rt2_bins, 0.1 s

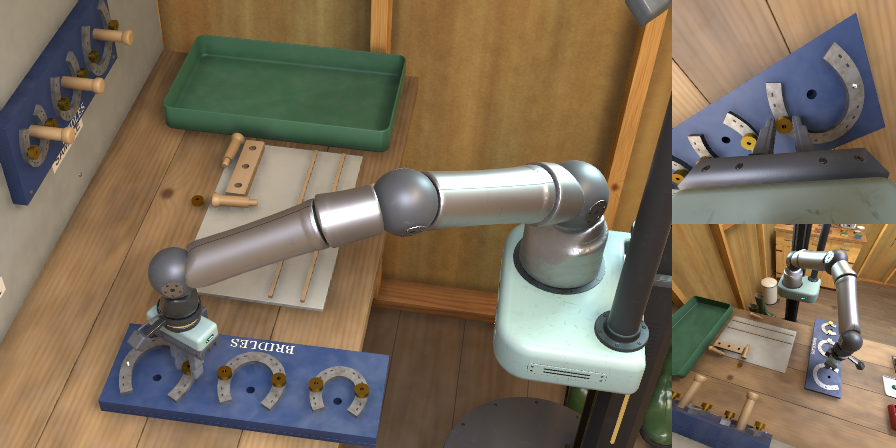R 634 341 54, 0 0 -100, 92 -39 0, 24. Base. Camera 193 1322 1373, 14 -71 -69, -98 -19 0

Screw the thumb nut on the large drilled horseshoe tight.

0 128 128 128 128 128 128 177 128 128 128
